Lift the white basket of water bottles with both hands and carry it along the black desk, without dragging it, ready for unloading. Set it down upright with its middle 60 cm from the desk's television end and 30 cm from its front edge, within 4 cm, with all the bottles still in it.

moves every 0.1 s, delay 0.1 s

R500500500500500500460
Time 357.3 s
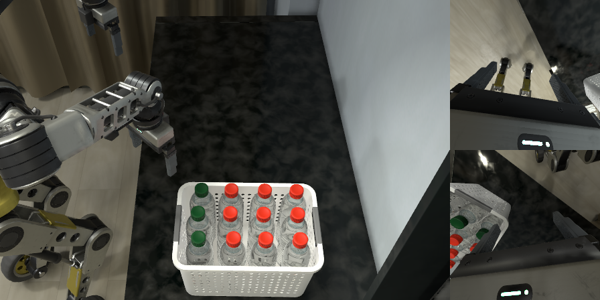C551 R461719424500600500427500568110e427642364 L419709513500600500573500432110e358670549

R503499495498500498460
R508498487496501494460
R514496479494501489464e487497496
R518495473492501486500e488504490
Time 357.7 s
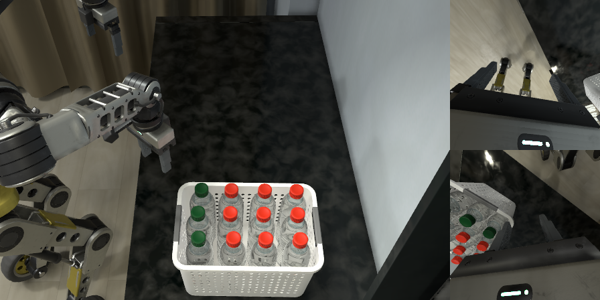C551 R465719419509599494428511568034e424641363 L419709513500600500573500432110e358670549

R521494470490501485500e490509488
R522494471490501484500e490507490
R521494472490501484500e491507491
R521494473490501483500e492506492
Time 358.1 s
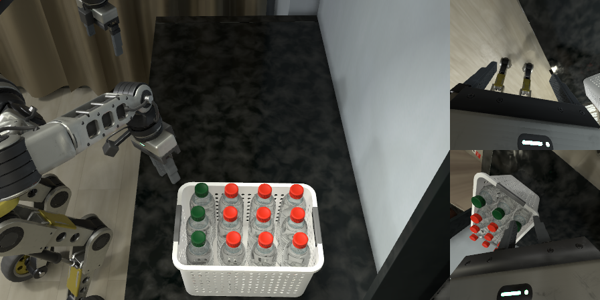C551 R474716406532593480434537566034e419644358 L419709514500600500573500432110e358670549

R521495475491500483500e493508491
R521494476491500484500e493505494
R520494477491500484500e494499499
R519494478491500483500e494496501
